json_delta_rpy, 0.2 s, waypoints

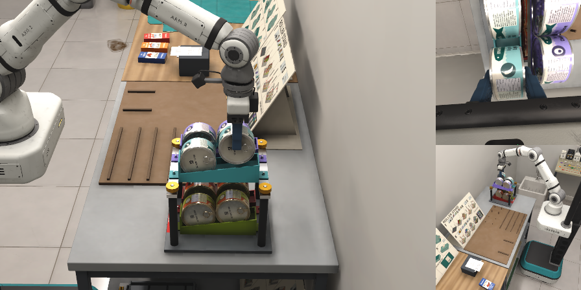R 663 -212 279, 0 0 -100, 1 100 0, 43. Base. Camera 616 -1439 1044, 0 84 -54, 100 0 1

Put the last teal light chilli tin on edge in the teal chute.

{"arm": {"position": {"x": -0.7, "y": 1.1, "z": -3.3}, "grip": 0.34}}
